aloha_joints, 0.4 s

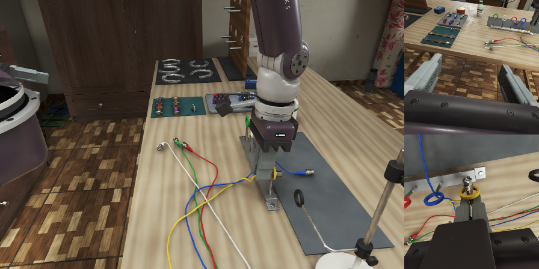R joints 23 54 14 92 -1 25 26, 428 -343 74, -7 3 -100, -74 -67 4, 8. L joints 64 47 41 122 -92 -68 142, 302 210 175, 73 -60 -32, -66 -74 -11, 94. Torso joints 774. Camera 1 -507 423, 70 51 -51, 58 -81 -1
[1.110, 0.813, 0.710, 2.130, -1.604, -1.181, 2.481, 1.00, 0.396, 0.935, 0.250, 1.598, -0.010, 0.434, 0.455, 0.09, 0.774]

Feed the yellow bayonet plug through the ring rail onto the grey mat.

[1.109, 0.813, 0.709, 2.130, -1.604, -1.182, 2.481, 1.00, 0.397, 0.929, 0.254, 1.606, -0.006, 0.421, 0.450, 0.46, 0.774]
